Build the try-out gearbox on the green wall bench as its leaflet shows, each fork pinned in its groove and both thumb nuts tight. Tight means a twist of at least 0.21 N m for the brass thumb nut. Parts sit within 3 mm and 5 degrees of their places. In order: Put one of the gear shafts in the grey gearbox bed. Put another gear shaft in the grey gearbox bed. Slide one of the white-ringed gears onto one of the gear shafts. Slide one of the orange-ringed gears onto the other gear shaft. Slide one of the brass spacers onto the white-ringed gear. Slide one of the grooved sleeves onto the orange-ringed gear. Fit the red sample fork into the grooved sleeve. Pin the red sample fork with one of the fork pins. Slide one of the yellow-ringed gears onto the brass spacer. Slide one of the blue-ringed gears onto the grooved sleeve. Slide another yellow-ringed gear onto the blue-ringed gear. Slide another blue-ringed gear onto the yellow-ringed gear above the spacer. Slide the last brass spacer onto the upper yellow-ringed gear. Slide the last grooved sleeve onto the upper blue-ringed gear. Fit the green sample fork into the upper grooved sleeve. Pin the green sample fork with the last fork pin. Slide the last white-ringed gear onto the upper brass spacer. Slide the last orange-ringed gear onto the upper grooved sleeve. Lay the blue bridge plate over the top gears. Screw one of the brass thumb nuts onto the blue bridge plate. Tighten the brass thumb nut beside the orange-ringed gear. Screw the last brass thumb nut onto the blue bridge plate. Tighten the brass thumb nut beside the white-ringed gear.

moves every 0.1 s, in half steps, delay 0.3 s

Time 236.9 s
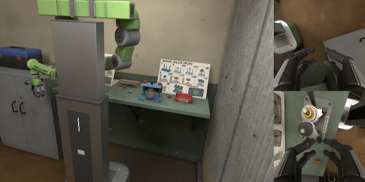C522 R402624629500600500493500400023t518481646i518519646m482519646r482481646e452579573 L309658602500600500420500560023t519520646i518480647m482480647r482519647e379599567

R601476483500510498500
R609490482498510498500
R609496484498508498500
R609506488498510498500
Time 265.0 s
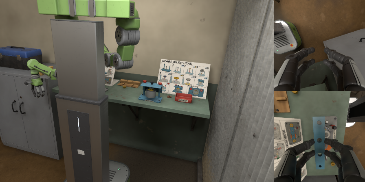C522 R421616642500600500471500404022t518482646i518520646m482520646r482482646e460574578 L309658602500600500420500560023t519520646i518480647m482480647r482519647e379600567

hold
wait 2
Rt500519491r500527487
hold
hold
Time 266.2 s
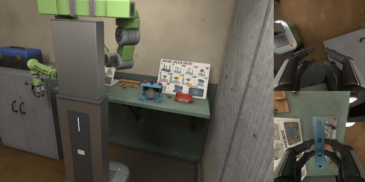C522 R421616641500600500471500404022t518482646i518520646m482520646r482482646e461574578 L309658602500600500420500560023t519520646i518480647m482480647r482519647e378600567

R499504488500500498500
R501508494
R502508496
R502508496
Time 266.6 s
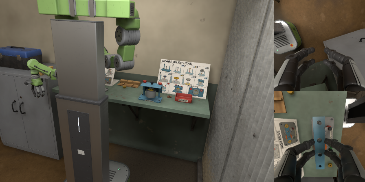C522 R420617636501600500472501404022t518482646i518520646m482520646r482482646e461575575 L309658601500600500420500560023t519520646i518480647m482480647r482519647e378600567

R502508496
hold
hold
R502498498
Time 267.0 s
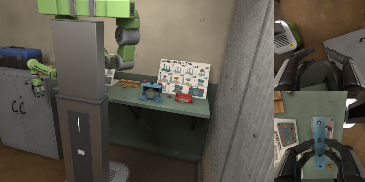C522 R420619636502600500472501404022t518482646i518519646m482519646r482482646e461577574 L309658602500600500420500560023t519520646i518480647m482480647r482519647e378600567

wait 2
R504500498
R504504498
R504506498
R504506498
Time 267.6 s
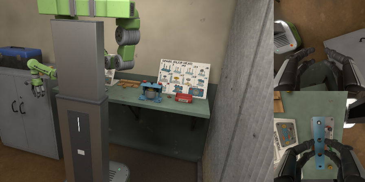C522 R420620636502600500472501404022t518482646i518519646m482519646r482482646e461577574 L309658602500600500420500560023t519520646i518480647m482480647r482519647e378600567

R502502496
R499498494
R500494496
R500490496
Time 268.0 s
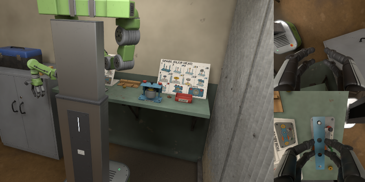C522 R420621636502600500472501404022t518482646i518519646m482519646r482482646e461578574 L309658602500600500420500560023t519520646i518480647m482480647r482519647e379600567

R502492498
R504498500
R504502500
R504504498
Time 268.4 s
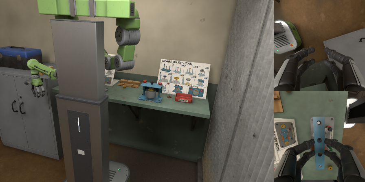C522 R420621636502600500472501404022t518482646i518519646m482519646r482482646e461578574 L309658602500600500420500560023t519520646i518480647m482480647r482519647e378600567

R504506498
R502508496
R502508496
R502504496
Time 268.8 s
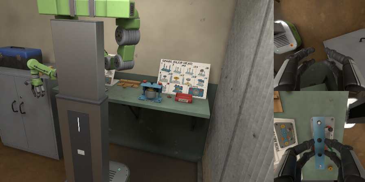C522 R420622636502600500472501404022t518482646i518519646m482519646r482482646e461578574 L309658602500600500420500560023t519520646i518480647m482480647r482519647e378600567

hold
hold
R502500498t500515494i500477490m500478491r500522491
Rt500505499i500492498m500492498r500508498
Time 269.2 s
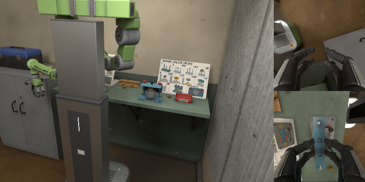C522 R420624636502600500472501404022t518482646i518520646m482519646r482482646e461579573 L309658602500600500420500560023t519520646i518480647m482480647r482519647e379600567

Rt500499500i500501500m500501500r500499500
Rt500499500r500499500
Rt500499500i500502500m500502500r500498500
Rt500498500i500502500m500502500r500498500
Rt500498499i500502500m500503500r500497500
hold
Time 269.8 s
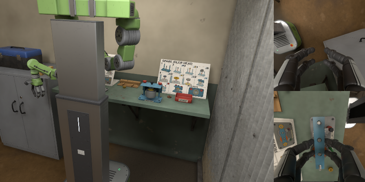C522 R420624636502600500472501404027t518479646i518522647m482522646r482479646e461579574 L309658602500600500420500560023t519520646i518480647m482480647r482519647e378600567

hold
Rm500502500r500498500
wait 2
R502482498m500502501
R504466498t500500501i500497500m500501501r500500501
R512456499500492500500t500502501i500496500m500497501r500503501
R525456503498484500500
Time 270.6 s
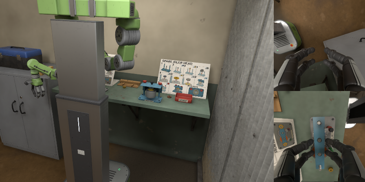C522 R420623636502600500472501404030t518477645i518524647m482524645r482477646e461579574 L309658602500600500420500560023t519520646i518480647m482480647r482519647e378600567

R539470508498474500500t500503500m500496500
R552490512500468500500i500495499m500496499r500504499
R558498514500464500500t500507498i500489497m500490497r500511497
R558498512500462500500t500501500i500498500m500498500r500502500
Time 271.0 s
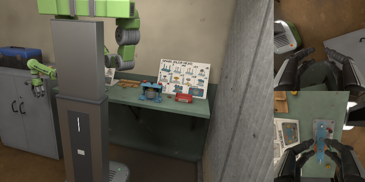C522 R425614637502600500483500401025t518479646i518520646m482522647r482479647e463574574 L309658602500600500420500560023t519520646i518480647m482480647r482519647e378600567

R556500512500464500500t500499501i500503501m500501501r500498501
R556504512500464500500
R554508512500464500500
R552510512500464500500
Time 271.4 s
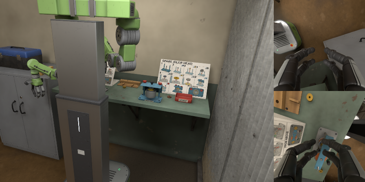C522 R437614640501600500511500401017t518482646i518516646m482517646r482484646e469573573 L309658602500600500420500560023t519520646i518480647m482480647r482519647e378600567

R549512511500464500500i500501500
R549516511502464500500
R549522511502464500500
R547526509500464500500
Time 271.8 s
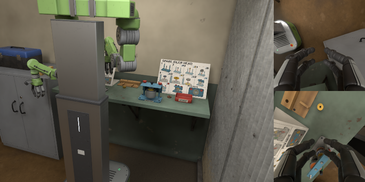C522 R447616643501600500534500406022t518481647i518519647m482519646r482481647e473573573 L309658602500600500420500560023t519520646i518480647m482480647r482519647e378600567

R545528509500462500500
R543530509500464500500
R543534509500464500500
R543536509500464500500
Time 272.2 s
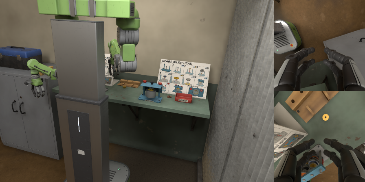C522 R459622646500600500562500422023t518481647i518520647m482519646r482481647e478574573 L309658602500600500420500560023t519520646i518480647m482480647r482519647e378600567

R543536509502464500500
R543536509502464500500
R543534509502464500500
R543534507500464500500
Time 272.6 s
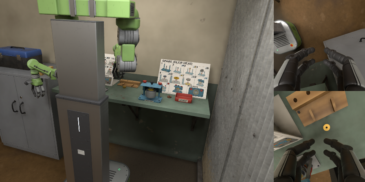C522 R468630649500600500581500442023t518481647i518520647m482519646r482481647e482577573 L309658602500600500420500560023t519520646i518480647m482480647r482519647e378600567

R537530506500468500500
R529524505502476500500
R518518502502486500500
R508514499
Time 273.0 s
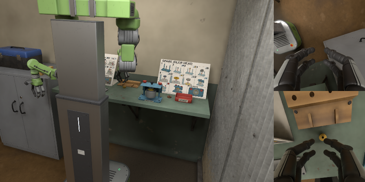C522 R476637651500600499593500463023t518481647i518520647m482519646r482481647e484578574 L309658602500600500420500560023t519520646i518480647m482480647r482519647e378600567

R502510500500498500500
R502506498
hold
hold
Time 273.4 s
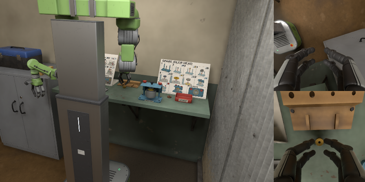C522 R479641651500600500596500471023t518481647i518520647m482519646r482481647e486579574 L309658602500600500420500560023t519520646i518480647m482480647r482519647e378600567

hold
R502508498
R502520498
R504528498
R502530500t500503500i500497500m500497500r500503500
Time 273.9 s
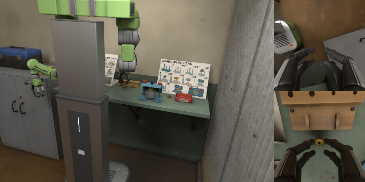C522 R479642651500600500596500472023t518481647i518520647m482519646r482481647e486579575 L309658602500600500420500560023t519520646i518480647m482480647r482519647e378600567

R502526498t500506500i500495500m500495500r500505500
R502518498r500505500
R502508498t501506500i500495500m500495500r500505500
Rt501505500i500495500m500495500r500505500
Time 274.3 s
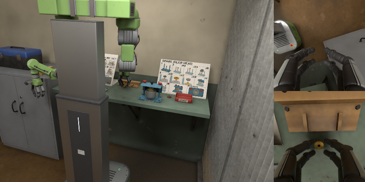C522 R479648652500600500596500472022t518481647i518519647m482519647r482481647e486581575 L309658602500600500420500560023t519520646i518480647m482480647r482519647e378600567

Ri500495500m500495500r500505500
Rt500503499i500496499m500496499r500505499e498486498
Rt500506497i500491496m500491496r500509496
Rt500507497m500491496r500509496
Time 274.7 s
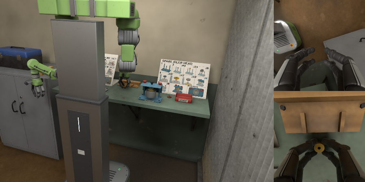C522 R479650652500600500596500472009t519488647i518514647m482513647r482487647e486582575 L309658602500600500420500560023t519520646i518480647m482480647r482519647e378600567

R500496496t500505498i500494497m500493497r500507497
R500486496t499505498i500494498
R496472496m500494498r500507498
R471456491
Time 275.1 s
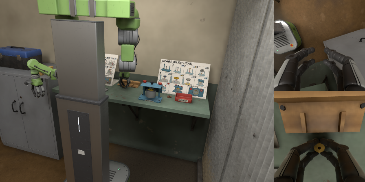C522 R479650652500600500596500472001t519492646i518509645m482509645r482491646e486581575 L309658602500600500420500560023t519520646i518480647m482480647r482519647e378600567

R442442484r500507497
R425438480t500505498i500493497m500492497
R417436479r500507497
R415436477
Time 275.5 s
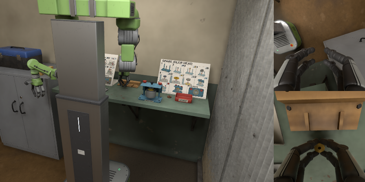C522 R476645651500600500596500472001t519492646i518509645m482509646r482492646e485580574 L310658602500600500420500560023t519520646i518480647m482480647r482519647e378600567

R415436477m500493497r500506497
R415436479
R413438478t499503499i500495498m500495498r500505498
R411444478
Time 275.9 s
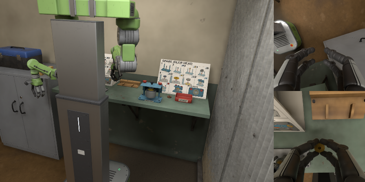C522 R457630646500600500596500472000t519493646i518509645m482508646r482492646e477574572 L309658602500600500420500560023t519520646i518480647m482480647r482519647e378600567

R407452476
R403462477
R401472477i500496498m500496498r500505498
R401482475t500503499i500496499
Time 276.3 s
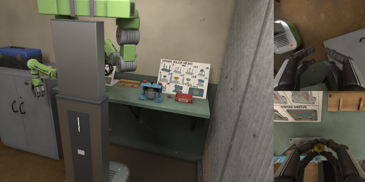C522 R437617642500600500596500472001t519492646i518509645m482509646r482491646e468568573 L309658602500600500420500560023t519520646i518480647m482480647r482519647e378600567

R403490475r500504499
R413494480m500496499
R430498484
R460506488i500497499m500497499
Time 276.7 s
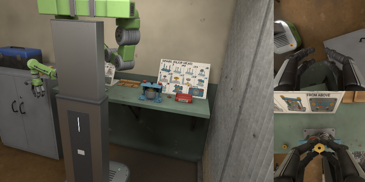C522 R418612638501600500596499472001t519492646i518509645m482509645r482491646e460565575 L309658602500600500420500560023t519520646i518480647m482480647r482519647e378600567

R485512494t499502499i500498499m500498499r500503499
R500510498t499501499i500499499m500499499r500502499
R504504498t499500500i500499500m500499500r500501500
R504502498i500499500m500499500
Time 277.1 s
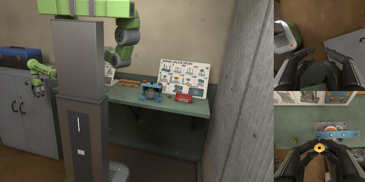C522 R402613635501600500596499472001t519492646i518509646m482509646r482491646e451564577 L309658602500600500420500560023t519520646i518480647m482480647r482519647e379600567

Rt500503499i500496499m500496499r500503498
R500500498r500504498
Rt500502499i500497499m500497499r500503499
Ri500498499m500498499r500501499
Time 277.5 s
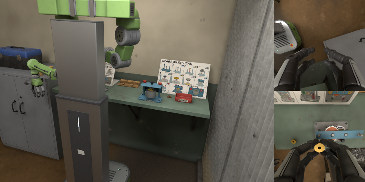C522 R402615635500600500596500472003t519491646i518510646m482510646r482491647e451564576 L310658602500600500420500560023t519520646i518480647m482480647r482519647e379600567

Rt499501500i500499500r500501500
R504498498m500499500
R505498506m500498499
R506498515m500499499
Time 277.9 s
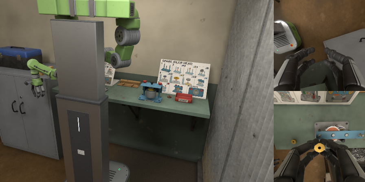C522 R402615635500600500596500472002t519492646i518510646m482509646r482491646e451564577 L309658602500600500420500560023t519520646i518480647m482480647r482519647e379600567

R506498519m500499499
R508500519m500499500r500501500
R508502513t500501500i500499500m500499500
R505504508
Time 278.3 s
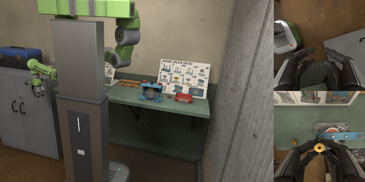C522 R402615637500600500596500472003t519491647i518510647m482510646r482491646e451563579 L309658602500600500420500560023t519520646i518480647m482480647r482519647e379600567

R502506502m500499500
R502508500
R502510498i500500499
R502508498r500500499
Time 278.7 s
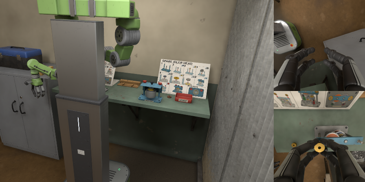C522 R403616640500600500596500472003t519491647i518510647m482510646r482491647e451563580 L309658602500600500420500560023t519520646i518480647m482480647r482519647e379600567

R502504498
hold
hold
R502502496t500500499
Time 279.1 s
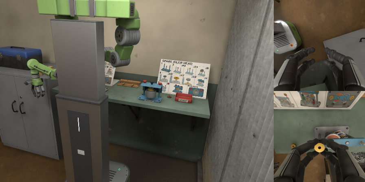C522 R403618641500600500596500472003t519492647i518511646m482510647r482491646e451564580 L309658602500600500420500560023t519520646i518480647m482480647r482519647e379600567

R502506496
R502506498
R502502498502508500500t499501500i500498500m500498499r500502500
R502502498502546500500t499503499i500494499m500495498r500505499
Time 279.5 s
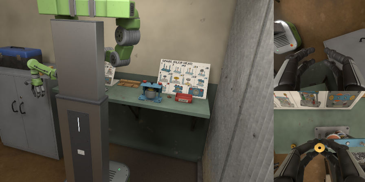C522 R403618641500600500596500472003t519492647i518511646m482510647r482490646e451565580 L309658602500600500420500560023t519520646i518480647m482480647r482519647e379600567

R502500498500588500500t500505498i500493498m500493497r500507498
R502500498500606500500t500504498i500495498m500494497r500505498
R502502498500610500500t500503499i500497499m500496499r500502499e498508504
R502500498500610502500t499500500i500499500m500499500r500501500
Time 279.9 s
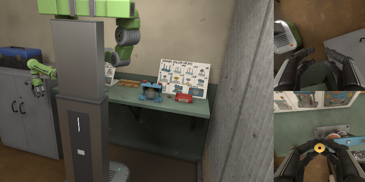C522 R404619641500600501587500450002t518492646i518510646m482510647r482492646e451567580 L309658601500600500420500560023t519520646i518480647m482480647r482519647e378600567

R502500498500602504500t500499500i500501500m500501500r500499500
R504496498498562514500t500498500i500502500m500501500r500498500
R506494497497522527500t500498500i500503500m500502500r500497500
R508490497498504532500t500497500i500503500m500503500r500497500
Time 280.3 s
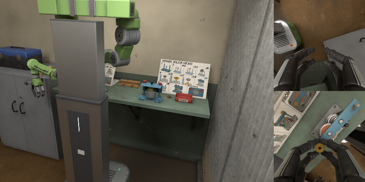C522 R404619641500600501523501403002t519492646i518509646m482511647r482492646e451570580 L309658602500600500420500560023t519520646i518480647m482480647r482519647e378600567

R510488497498500534500t500499501i500498501m500499500r500502501
R514488498498498534500i500496500r500504500
R513492494498500532500t499500500m500499500
R495498470500500520500i500494500r500505500
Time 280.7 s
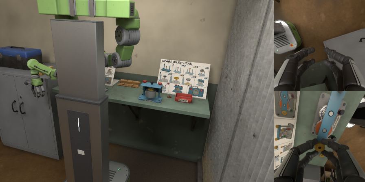C522 R404618641480598500504500400007t519489646i518512646m482513647r482489646e459577578 L309658602500600500420500560023t519520646i518480647m482480647r482519647e378600567

R474504449t500501500i500497500m500499500r500502500
R453504461t500508497i500493497m500491497r500507497
R438508485t498519493i500488493m500484493r500513493
R441508509t495525490i500484490m500481490r500517490
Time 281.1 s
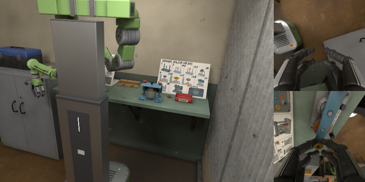C522 R405617639463593499504501400005t519487647i518508647m482512647r482493646e464582575 L310658602500600500420500560023t519520646i518480647m482480647r482519647e378600567

R447504526t493522492i500485492
R453506542i500481491m500484492r500515492
R484504502500500498500 B500500500
R483500492t494507497i500468488
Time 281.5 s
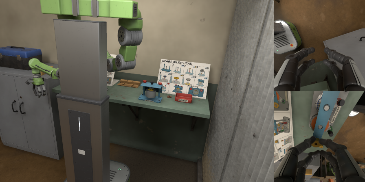C522 R403616639465594501501501400007t525488646i518511646m482507645r482496645e461580578 L312656602499600500420499560023t519520646i518480647m482480647r482519647e379600567

hold
hold
R477500497
Rt498508496i500476490m500487493r500513493
